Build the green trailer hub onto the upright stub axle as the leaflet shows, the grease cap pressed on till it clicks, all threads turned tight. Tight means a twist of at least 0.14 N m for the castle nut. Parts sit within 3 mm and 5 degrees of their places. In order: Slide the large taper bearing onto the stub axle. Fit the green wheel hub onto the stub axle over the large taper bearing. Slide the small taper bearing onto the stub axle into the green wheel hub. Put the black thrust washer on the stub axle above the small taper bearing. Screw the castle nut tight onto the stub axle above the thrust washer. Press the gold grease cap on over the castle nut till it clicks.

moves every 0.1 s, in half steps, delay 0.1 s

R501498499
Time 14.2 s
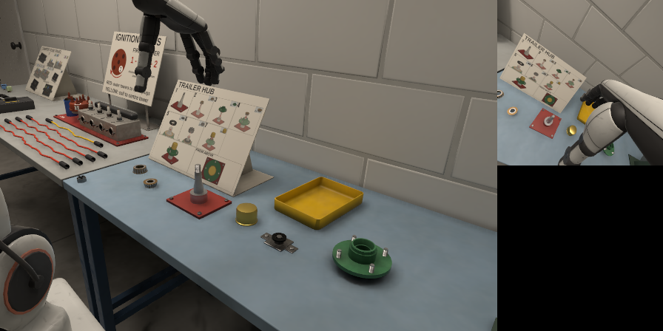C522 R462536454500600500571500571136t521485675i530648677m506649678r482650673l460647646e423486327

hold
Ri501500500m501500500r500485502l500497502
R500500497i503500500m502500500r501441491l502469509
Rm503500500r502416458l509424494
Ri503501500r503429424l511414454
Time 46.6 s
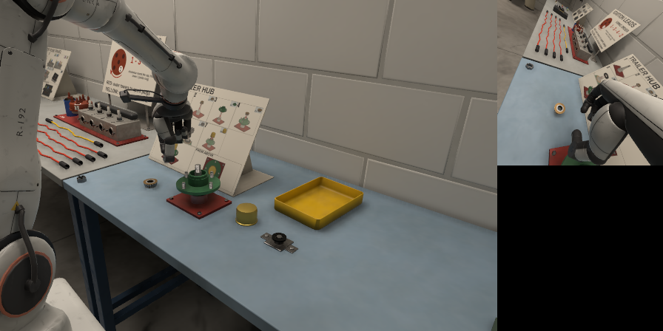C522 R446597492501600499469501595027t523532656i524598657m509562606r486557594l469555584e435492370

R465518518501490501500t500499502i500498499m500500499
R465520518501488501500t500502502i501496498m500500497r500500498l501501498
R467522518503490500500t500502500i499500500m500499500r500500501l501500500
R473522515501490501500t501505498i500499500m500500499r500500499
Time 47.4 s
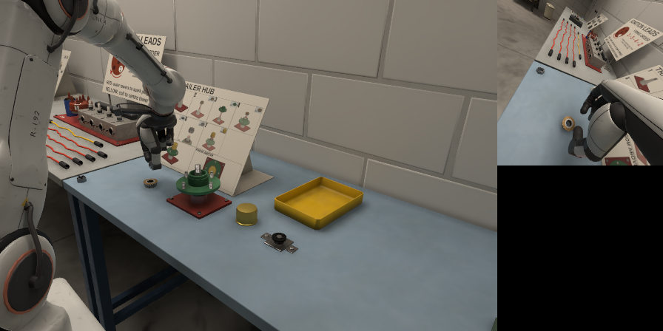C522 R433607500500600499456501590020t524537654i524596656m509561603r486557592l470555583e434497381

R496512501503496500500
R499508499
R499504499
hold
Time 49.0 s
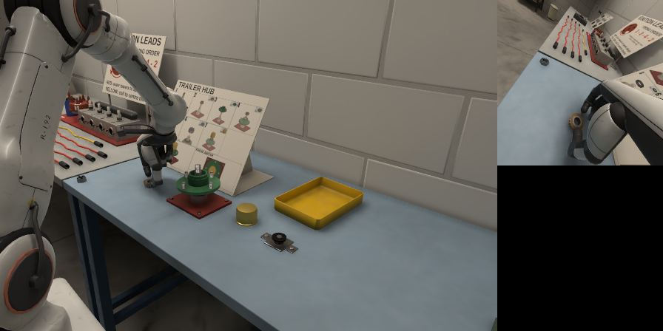C522 R432620502500600500453500589024t523535654i524599656m509561605r486557594l470555585e435501389

hold
R500498497
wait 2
Rt501508500i500496500
hold
Ri501496500
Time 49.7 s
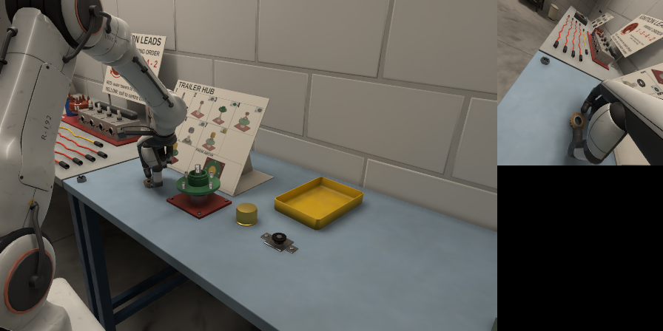C522 R432621502500600500453500588023t524536654i524598656m509561605r486557594l470555585e435502389

Rt500497500i501495500
Rt499498499i500498499
Rt500502498i500497498m500500496r500500497l500501497
Rt500506498i500496498m500499495r500500496l501500496
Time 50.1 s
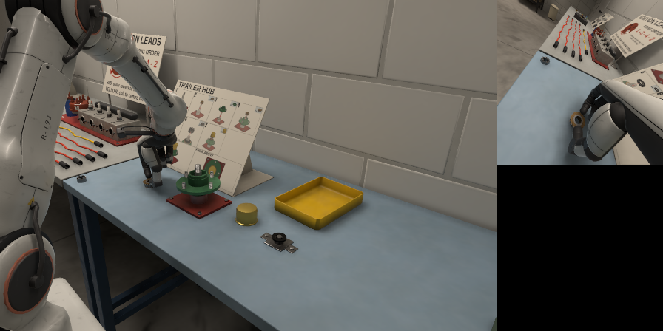C522 R432621502500600500453500588018t524538655i525593656m509561605r486557594l470555585e435502389

Rt501506499i501495499r500500496l501501496
Ri501494499m500500495r500500496l501501496
Rt501507498i501493498m500500495r500500496
Rr500501496l500501497
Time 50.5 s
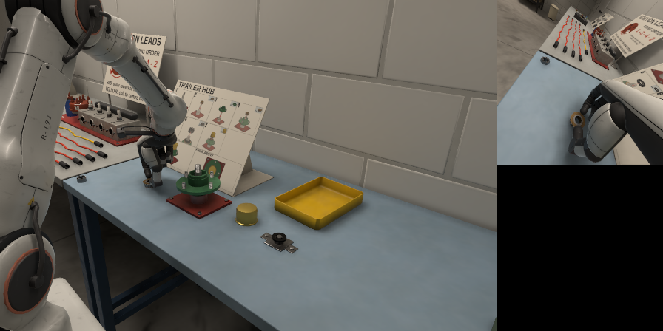C522 R432621501500600500453500588016t524539654i524593656m509561600r486557589l470557580e435502389

Rt501508498i501493498m500500496r500501496l500501497
Rm500500496r500501496l500501497
R500496497
R500492497t501508497m500501497r499501496l500501497
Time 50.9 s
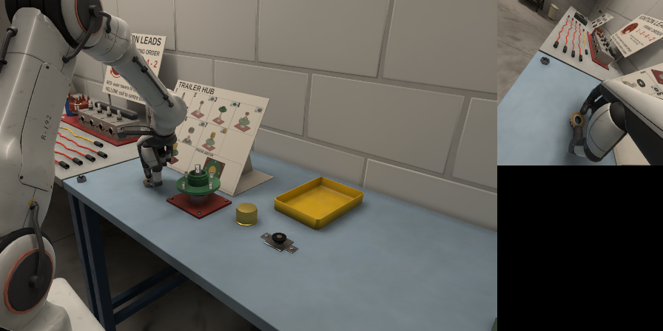C522 R432621501500600500453500588016t524540655i524593656m509561594r486558584l470558576e435502389

R500484497
R500472500m500502498r499501497l500501498
R506454494500498500500i501492497m500502498r500502498
R516434487500494500500
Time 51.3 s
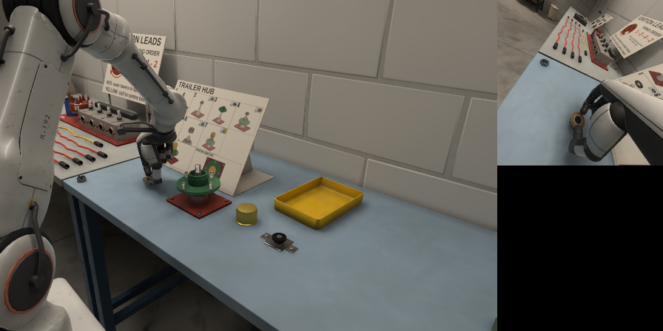C522 R432618502500600500453500588017t524540655i524593657m509562591r486559580l469559573e435501388

R533422479500490500500
R548424469500490500500
R558434462499490501500
R564442456499490501500
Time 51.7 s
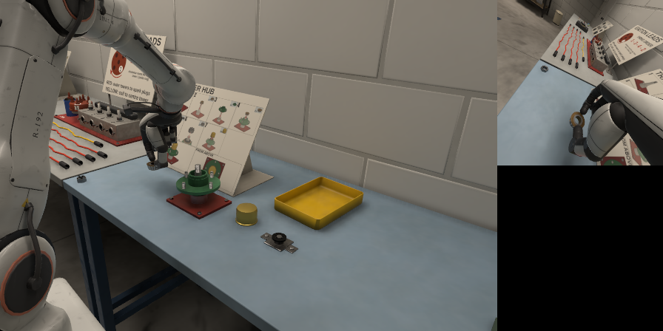C522 R438603497500600501448500585017t524540655i524593657m509564589r486560579l469559573e436496381

R568446455499490501500
R571448455497488500500
R571452455497488500500
R572454451497490500500
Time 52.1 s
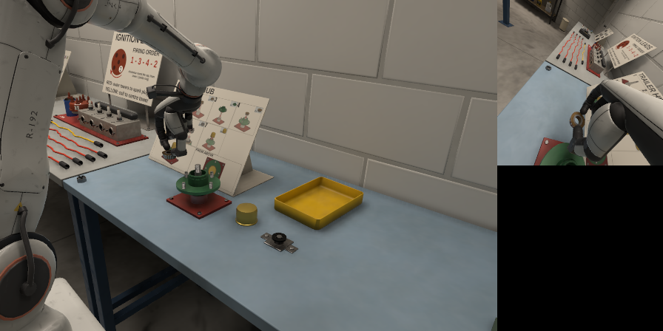C522 R453591488500600501441499581017t524540655i524593657m509564589r486560579l469559573e440494374

R569458454497490500500
R561464459497492500500
R545480469497494500500
R530490479
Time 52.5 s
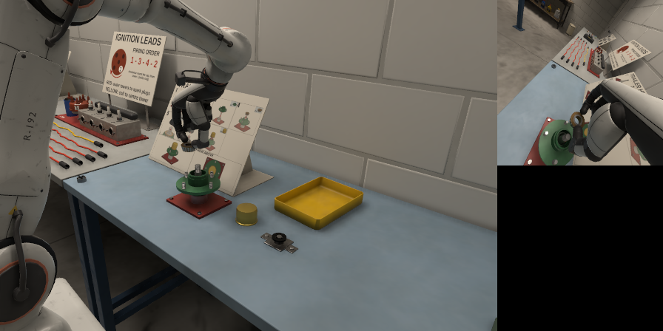C522 R467583479500600501436499577017t524540655i524593657m509564589r486560579l469559573e443493370

R516498487497498500500
hold
hold
hold
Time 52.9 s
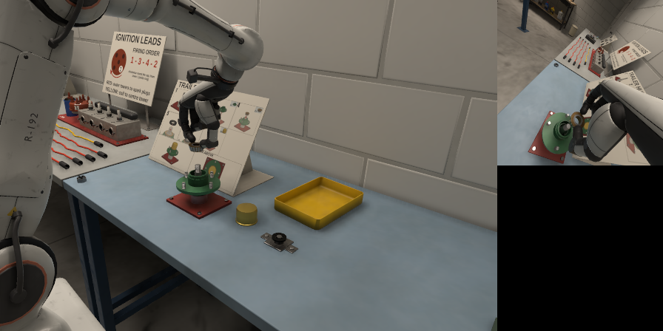C522 R471582476499600500434500575017t524540655i524593657m509564589r486560579l469559573e445493370

R501508499
R503520497
R501532496
R500536497
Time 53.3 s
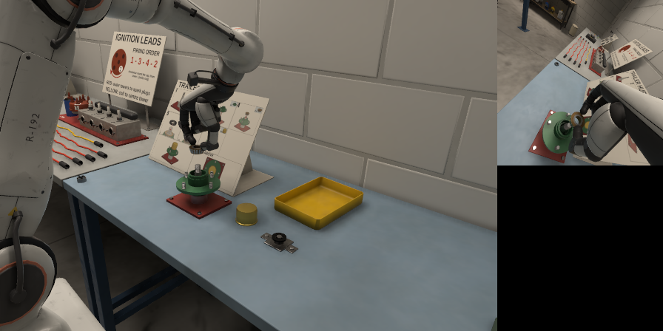C522 R472584477500600499434500575017t524540655i524593657m509564589r486560579l469559573e445494371

R500534497
R500526497
R500522497
R500526497
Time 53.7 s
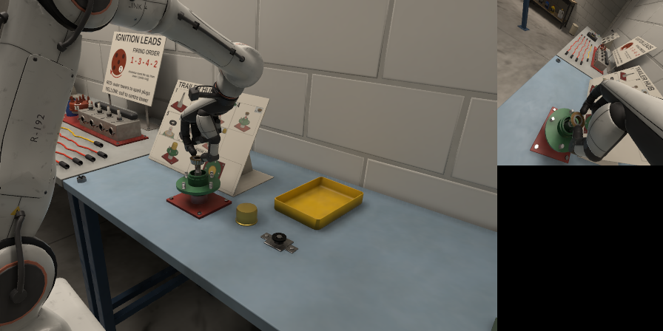C522 R472592477499600499434500575017t524540655i524593657m509564589r486560579l469559573e446495373

R500526497
R500526497
R500520497
R500516497501498499500
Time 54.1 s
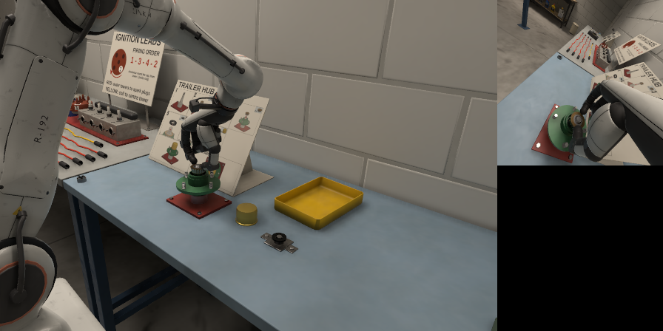C522 R472598477499600499434500575017t524540655i524593657m509564589r486560579l469559573e448496374

R500510497
R499506496
hold
hold
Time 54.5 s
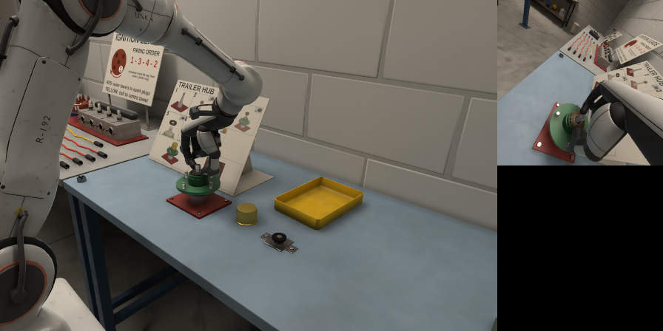C522 R472601477500600500434500575017t524540655i524593657m509564589r486560579l469559573e448496375

R500498497t500505498i501494497
Rt500502499i500498499
R500496497t500499500i500501500
Rt500499500i500502500
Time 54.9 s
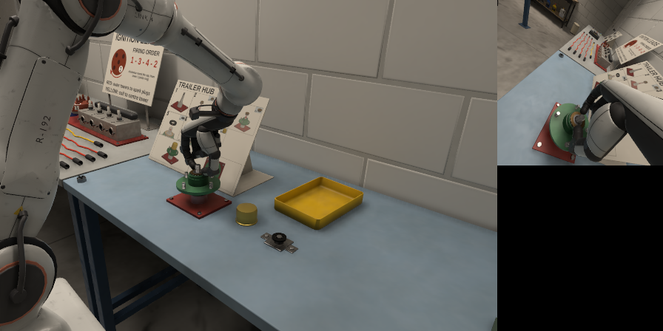C522 R472601477500600500434500575017t524540655i524593656m509564589r486560579l469559573e448496375

Rt500497500i500503500
Rt500496500i500504500m500499503r500499502l500499502
Rt500497500m500499508r500499505l501497504
R500496497m500499508r500498505l501496506
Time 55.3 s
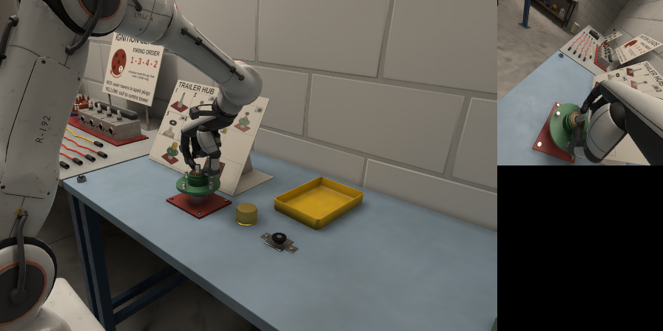C522 R472601477500600500434500575022t524537655i524597657m509563591r486560581l469559574e448496375

R500486497m500500509r500498509l501498507
R500470497m500500508
R503448494m500499507r500499506l501500505
R510434487
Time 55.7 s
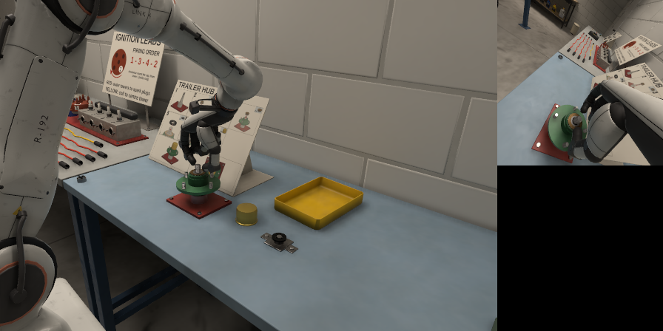C522 R472597476500600500434500575023t524536655i524598657m509562603r486557590l469556581e447496374

R531444469500496500500r500500503
R554468449l500500501
R568494435499496501500l500500501
R571510430499494501500
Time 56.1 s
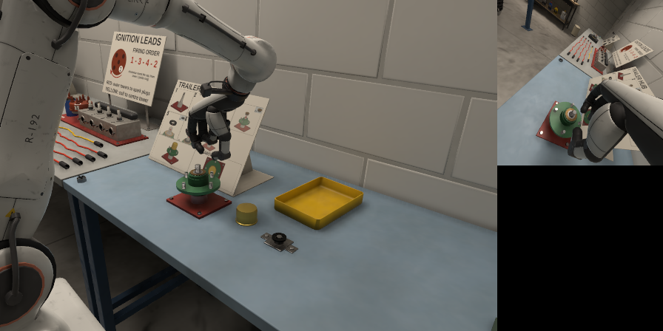C522 R480587469501600501432500574023t524536655i524598657m509561605r486557593l470555584e447494369

R571520430499494501500
R572526431497494500500
R574530430497494500500
R572532431497494500500
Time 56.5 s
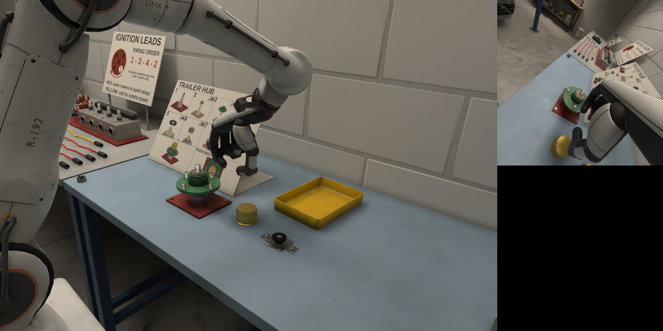C522 R496592454500600501429499570023t524536655i524598657m509561605r486557594l470555584e453494366

R570532434499494499500
R568536432499494499500
R567538434497494500500
R564542439497494500500
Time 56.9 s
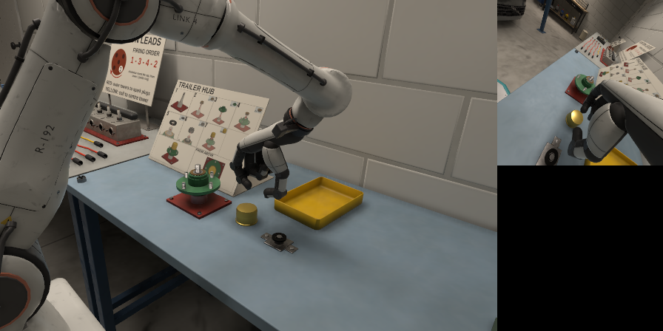C522 R512599440500600501426499567023t524536655i524598657m509561605r486557594l470555584e461497365

R554544449499494499500
R538542459499496499500
R521532476
R509524489499498499500
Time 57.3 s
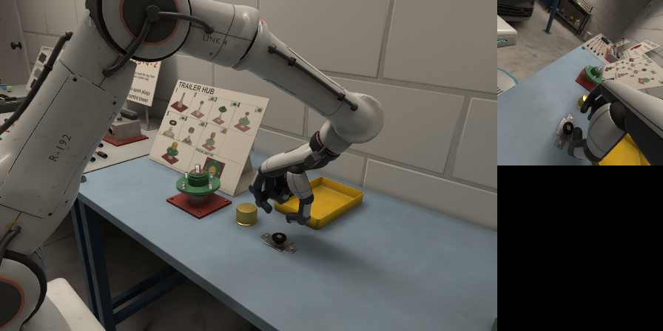C522 R523608430499600501424499565023t524536655i524598657m509561605r486557594l470555584e470502365

R503512497
hold
hold
hold
hold
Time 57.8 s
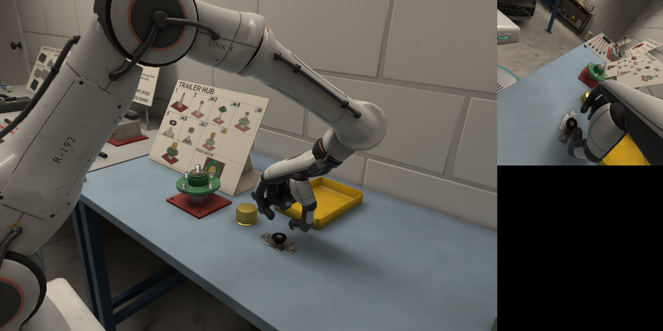C522 R524611429500600500423500564023t524536655i524598657m509561605r486557594l470555584e472503365

hold
R497498500
hold
R497498500
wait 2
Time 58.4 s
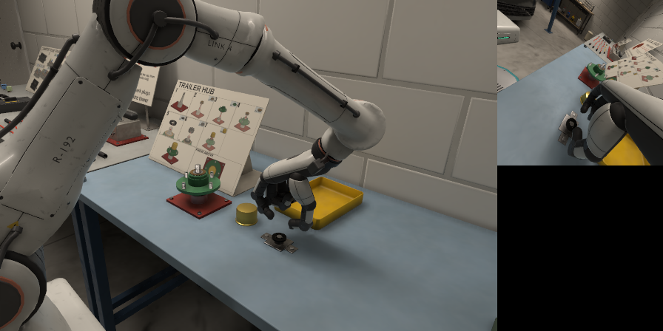C522 R523611429500600500423500564023t524536655i524598657m509561605r486557594l470555584e471503365

R497510500
R496524501
R496534501
R496536501
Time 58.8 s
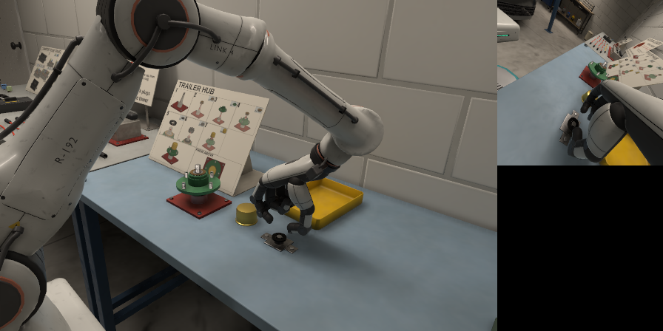C522 R523614430500600500423500564023t524536655i524598657m509561605r486557594l470555584e472504366

R496532499
R499524499
R499514499
R499508499
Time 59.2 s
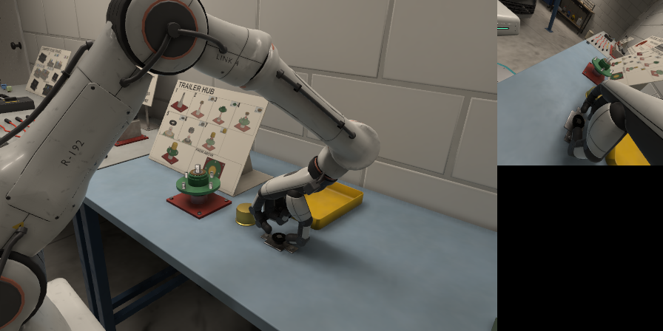C522 R523621430500600500423500564023t524536655i524598657m509561605r486557594l470555584e474506368

hold
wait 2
Rt500505500i500495500
hold
Ri500495500
